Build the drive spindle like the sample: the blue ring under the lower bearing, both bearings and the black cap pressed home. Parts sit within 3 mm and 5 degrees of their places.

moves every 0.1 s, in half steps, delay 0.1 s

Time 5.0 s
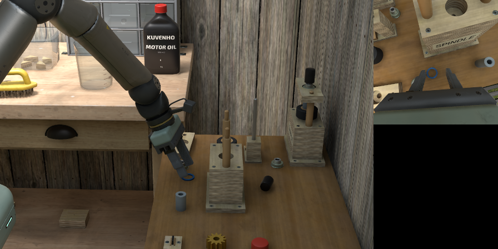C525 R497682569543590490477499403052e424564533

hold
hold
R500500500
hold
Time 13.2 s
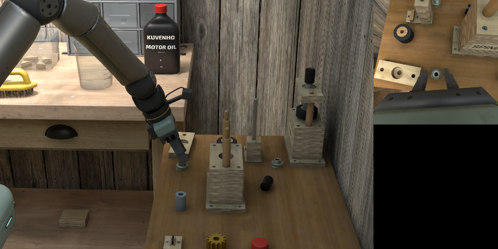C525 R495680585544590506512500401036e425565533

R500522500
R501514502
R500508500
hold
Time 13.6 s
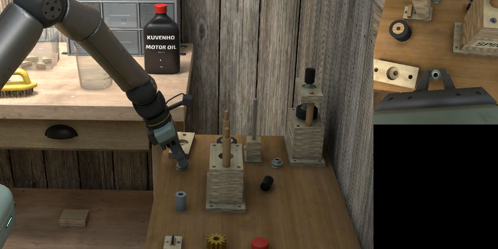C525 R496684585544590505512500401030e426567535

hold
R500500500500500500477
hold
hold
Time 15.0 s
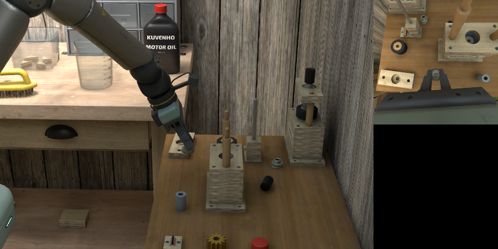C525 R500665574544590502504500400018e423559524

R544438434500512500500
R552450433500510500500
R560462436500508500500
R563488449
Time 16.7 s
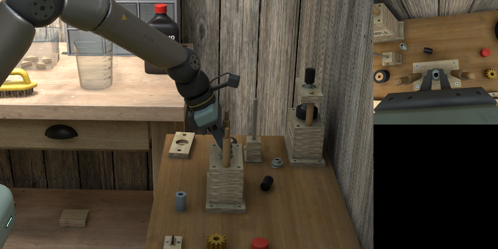C525 R522660553544590498495500400018e430560512

hold
hold
R500500500500500500510
R500500500500500500507
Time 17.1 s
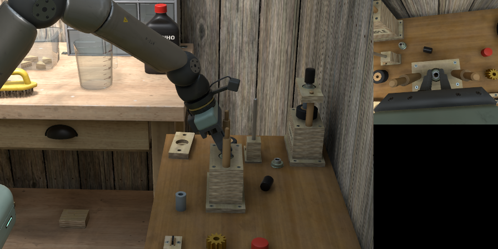C525 R522661553544590498495500400018e431561513

hold
hold
hold
R500494500
R500488500
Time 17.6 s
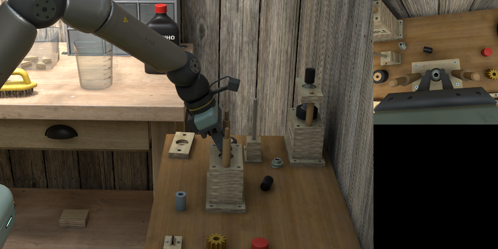C525 R522661553544590498495500400025e431561513

R502488499
R506494498
hold
hold
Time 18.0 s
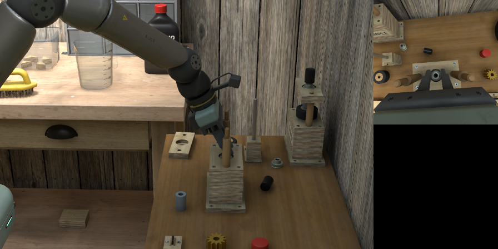C525 R522659553544590498495500400025e430561512

R501500502500500500488
hold
hold
hold
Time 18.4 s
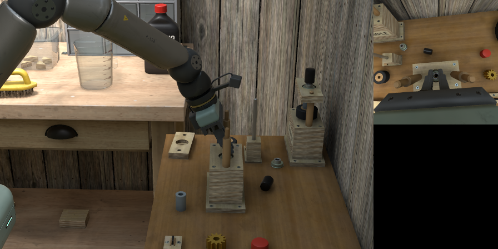C525 R522659553544590498495500400013e431561512

hold
R500504500
R500508500
R502514499
R502520499
R504528500
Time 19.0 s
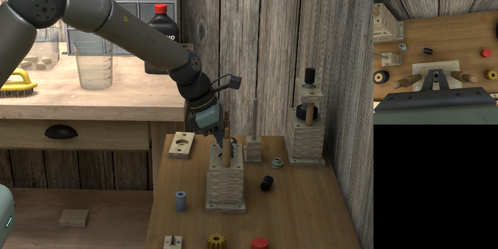C525 R522660553545589498495500400013e431561512

R504534500
R506534500
R506536500
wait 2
R503512501
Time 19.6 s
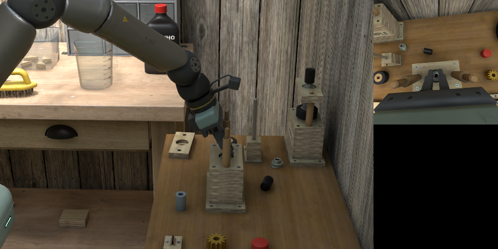C525 R522660553545589498495500400013e431561513

R494488502499500503513
R466468512
R438456528
R442472559501500502500
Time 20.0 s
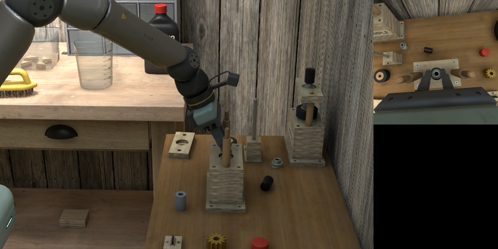C525 R519657554544590497495500400026e428559512

R465494586500500506514e496506541
R489510598499500509500e522530552
R503516601500500511516e537546552
R517524597501500513500
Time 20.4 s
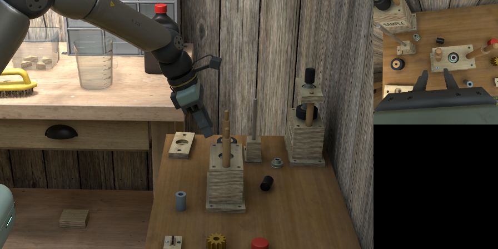C525 R511654571541591497495500400040e426559519

R522528595500500511515
R530530592502500510500
R534534590502500510503
R535540583502500510500
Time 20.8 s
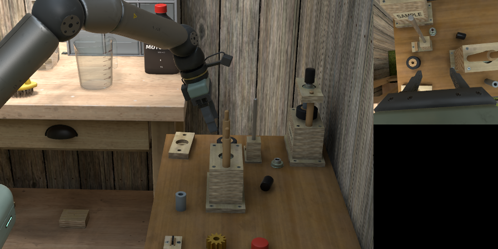C525 R516660592532595498495500400071e437575532

R535542579502500510500
R533548564500500506500
R527558549502500504500
R517554530
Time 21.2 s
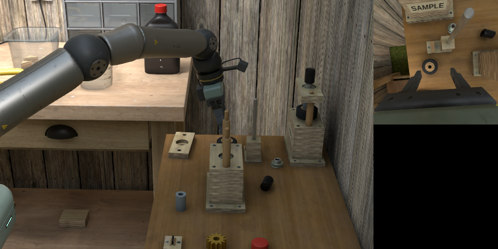C525 R523670609525597498495499400074e445602546

R508542510
R504520500
R502508499
hold
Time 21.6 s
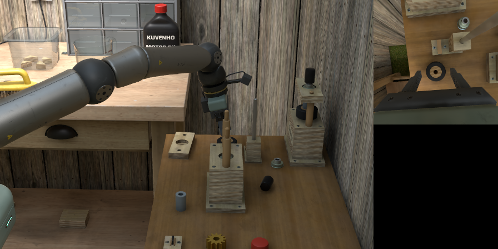C525 R525679612524597499495500400074e446615551

hold
hold
hold
R502510499500500500494
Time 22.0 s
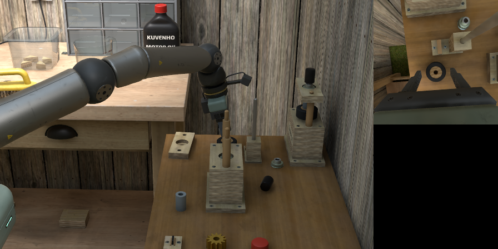C525 R525679613524597499495500400074e446614551

R504520498
R502520499
R500512500
R500506500
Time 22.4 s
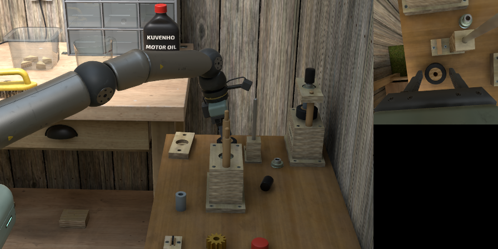C525 R525683612524597499494500400068e446616551

R500504500
hold
hold
R500500500500500500474
hold
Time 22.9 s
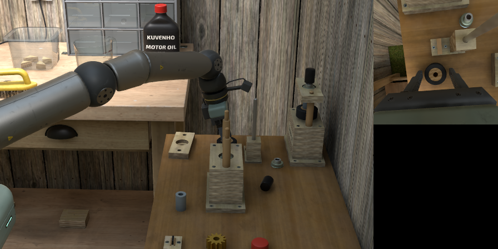C525 R525684612524597499494500400068e446616551

hold
hold
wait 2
R500476500
R499448498
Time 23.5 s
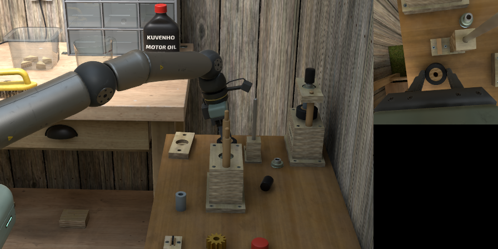C525 R525684612524597499494500400055e446616551

R494424492500502500500
R488414481500506500500
R478408468500514500500
R471410458498522501500
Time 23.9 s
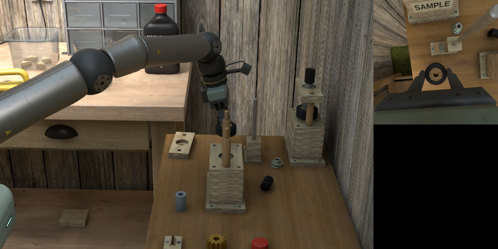C525 R524669610525597499492500400055e445605548

R468416450498528501500
R468420444501532502500
R467424438501534502500
R468428433500534500500
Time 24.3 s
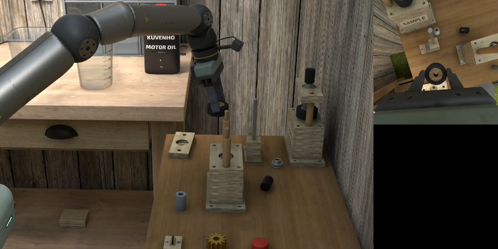C525 R517650600524597494472500404055e440585540

R467434431498534501500
R469436426498534501500
R475444419500536500500
R479450413500534500500
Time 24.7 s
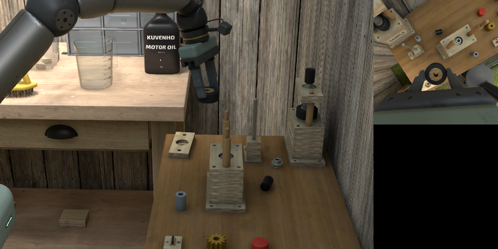C525 R510635584521597487448500415055e432569530

R491468406499534503500
R505488404499534503500
R523520416500528500500
R539546434500522500500
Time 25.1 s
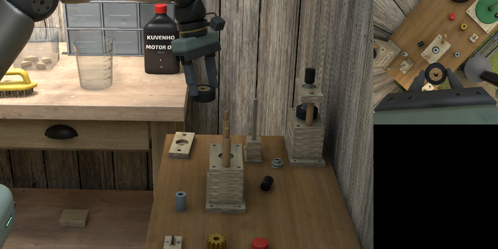C525 R508627564517597482427500431055e426560520

R548570454498512501500
R549580473500504500500
R537580489
R524574496
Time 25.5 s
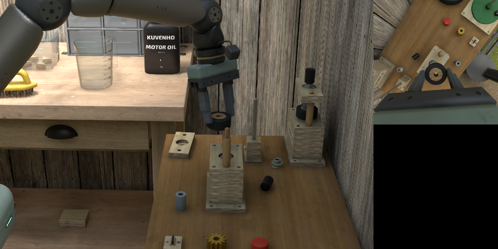C525 R517641553514597481420500440055e433565519

R511556500499500498500
R504536500
R501516502
R498506501
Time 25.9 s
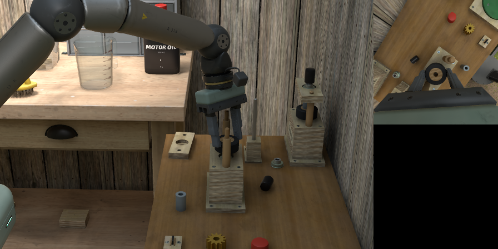C525 R521654552515597480420500440055e438570520

hold
hold
hold
R498508501
R498516501
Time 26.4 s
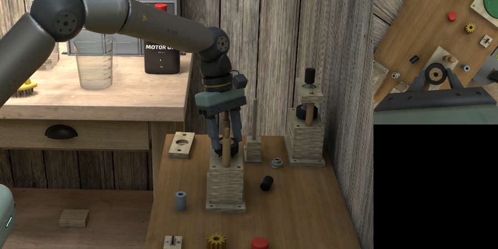C525 R521655552515597480420500440055e438570520

R498512501
hold
R500500500
hold
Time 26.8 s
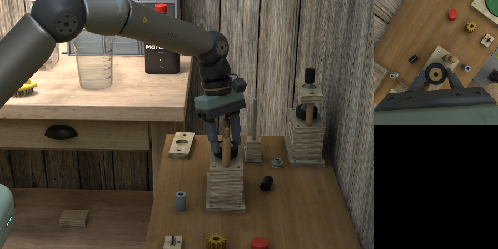C525 R520657552515597480420500440055e438570520

hold
R500500500500500500513
hold
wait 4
R500476500
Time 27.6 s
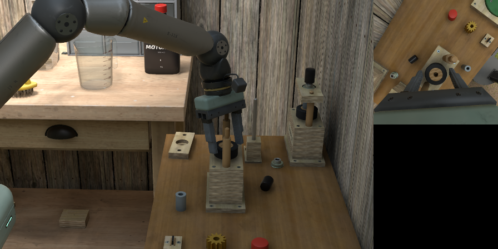C525 R520657552515597480420500440068e438570520

R502448504500498500500
R510432518497488499500
R518428533495476498500
R520438543496470495500
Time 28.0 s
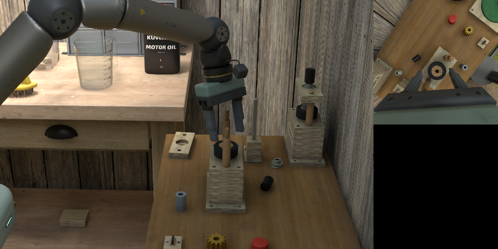C525 R521647554516597480423500437068e437569520

R523452545495468493488
R527462549494466492500
R528468556495464493487
R528472556495464493500
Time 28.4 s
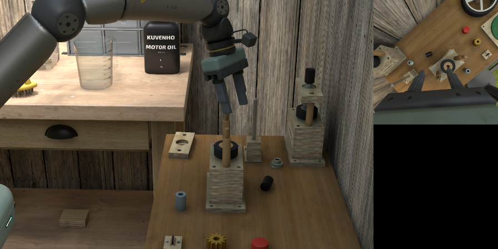C525 R527636564525595482441500419056e437571524

R529480559497466493490
R530486561496466491500
R532494560496466491495
R531504563499466492500
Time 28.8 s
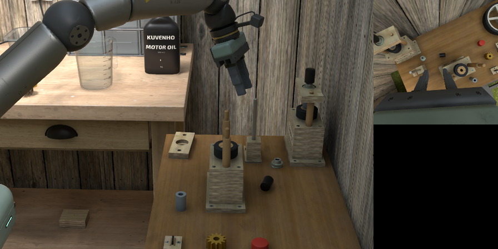C525 R533631577534593486465500407036e441579531

R533512562499466492500
R531526563499470492500
R529542559501476493500
R518544538
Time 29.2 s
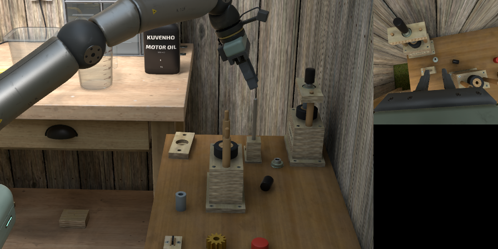C525 R540634591542591495489499401031e445591539

R507536512499496498500
R501518502
R500506500
R500502500
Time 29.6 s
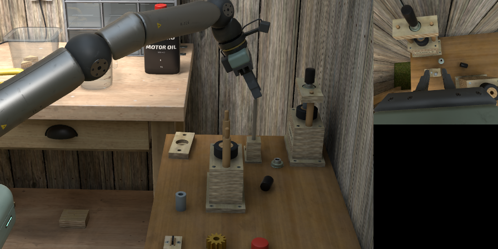C525 R542641596544590497495499400031e446597541

hold
hold
hold
R502518499500500500492
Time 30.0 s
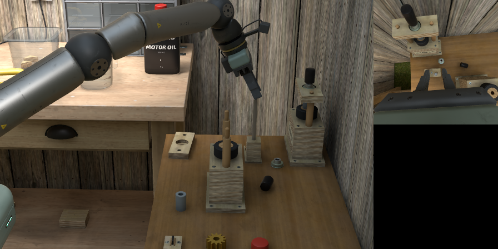C525 R542641596544590497495500400031e446597541

R502536499500500500490
R502536499
R500524500
R500514500
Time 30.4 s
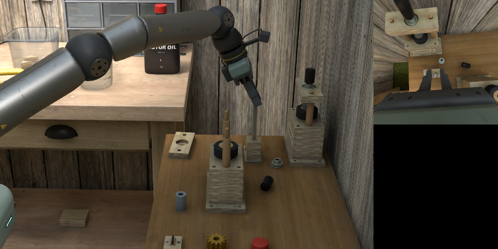C525 R543648596544590497495499400021e446597541

hold
hold
R500500500500500500479
hold
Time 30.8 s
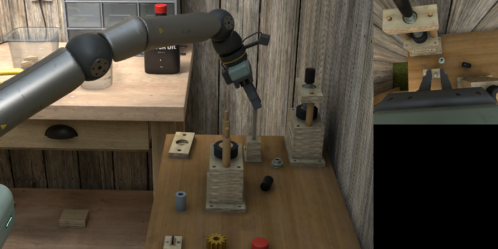C525 R543649596544590497495500400021e447597540

hold
hold
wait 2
R500476500
R500454500
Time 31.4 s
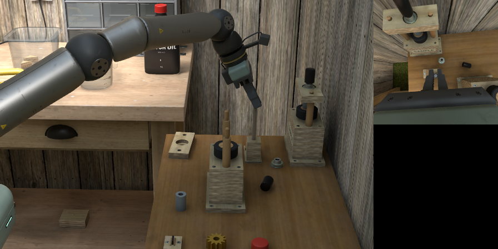C525 R543648596544590497495500400009e447597540

R497442499
R497444499
R500442500
R495452498
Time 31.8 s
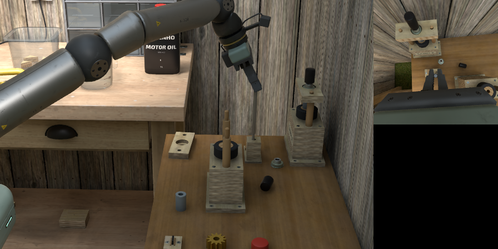C525 R542636596544590498495500400009e446598542

R483470490
R477472481
R476476484
R478480488501500502500
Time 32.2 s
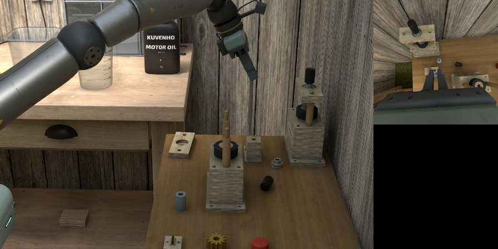C525 R539629593544590497495500400009e444591540

R473474481
R458466468
R439456452
R433452439
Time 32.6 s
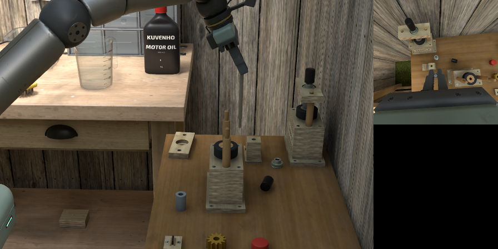C525 R531622588544590498495500400009e438576532

R438456435
R446462429
R456462421500500500500
R476470412
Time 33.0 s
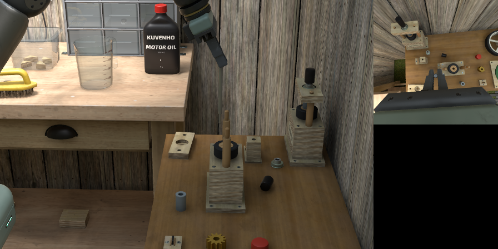C525 R518613573544590498495500400009e424557518

R497482410
R523502425
R536518446
R529528471
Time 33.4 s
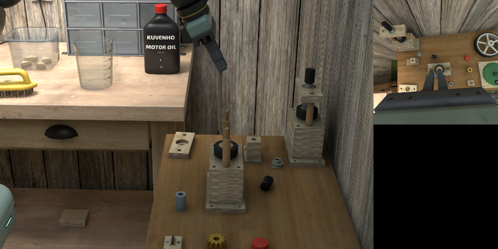C525 R519611555544590498495500400009e417550508

R511526491
R500516500
hold
R500498500
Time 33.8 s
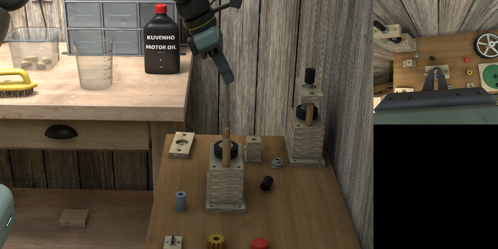C525 R521615553544590498495500400009e419552507

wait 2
R500500500
R500502500
R503508501
R503516501
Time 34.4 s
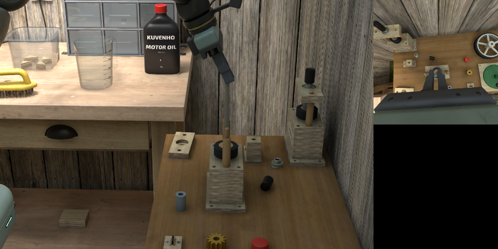C525 R521615553544590498495500400009e419552507

R502524499
R500528500
R500536500
R500544500
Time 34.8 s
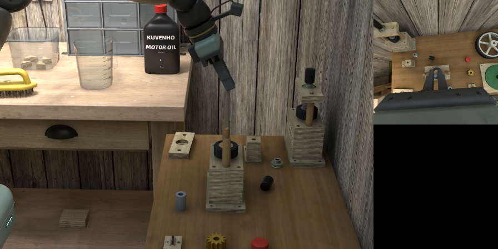C525 R522620553544590498495500400009e420552507

R500548500
R498548501
R500540500
R500532500
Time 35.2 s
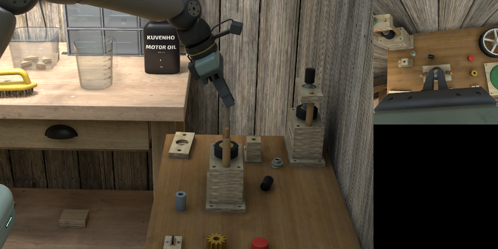C525 R522631553544590498495500400009e422554508

R500518500
R500508500
hold
hold
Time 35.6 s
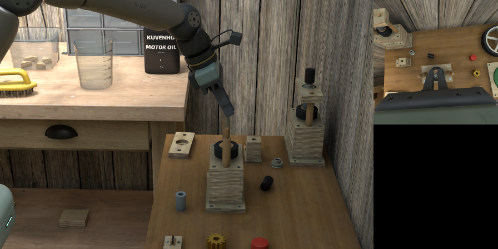C525 R522635553544590498495500400009e423554508

R500502500500500500513
hold
hold
hold
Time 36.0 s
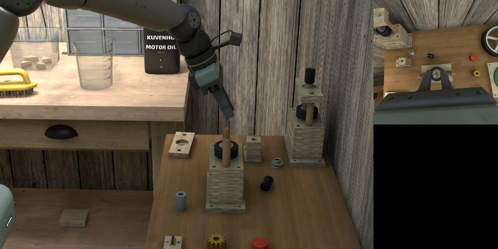C525 R522635553544590498495500400022e423554508

hold
hold
R500476500500500500504
R497456497
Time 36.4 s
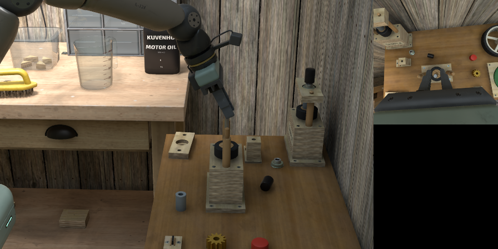C525 R522635553544590498495500400023e423554508

R475462478499498503500
R455482460500494506500
R440516456500488511500
R435548458499484513508
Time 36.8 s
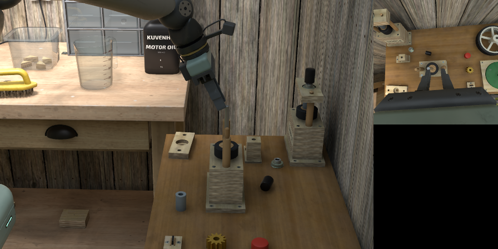C525 R515629547542591499498500400026e417550504

R440568466500484515500
R445576471500486515506
R452584479498490512500
R458586483499492507503
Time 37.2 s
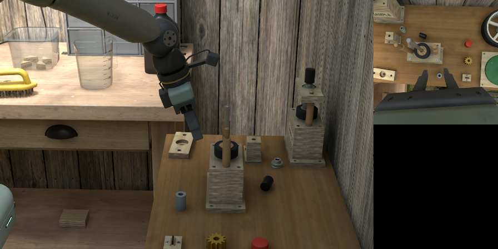C525 R502644540531595503510500400040e413547499

R466590486
R476592489e524514516
R485586495
R493576499
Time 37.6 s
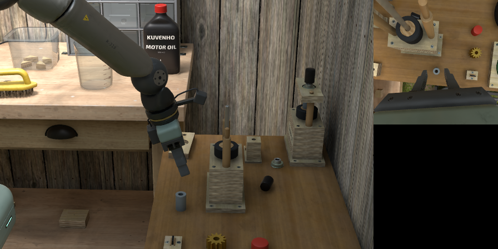C525 R495664537529596504512500401043e417550500

R497556499
R497538499
R499518498
R502504499
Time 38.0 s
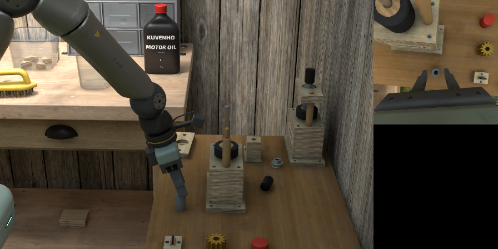C525 R494676537529596504512500401043e423554503

hold
hold
R500516500500500500494
R500532500500500500493
R501532502
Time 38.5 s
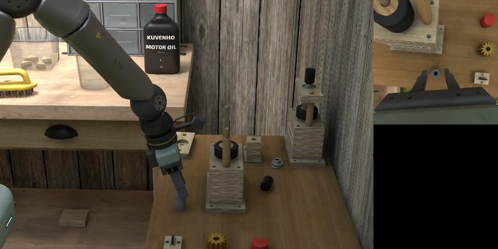C525 R495677537529596504512500401037e424554504

R500522500
R500512500
hold
R500500500
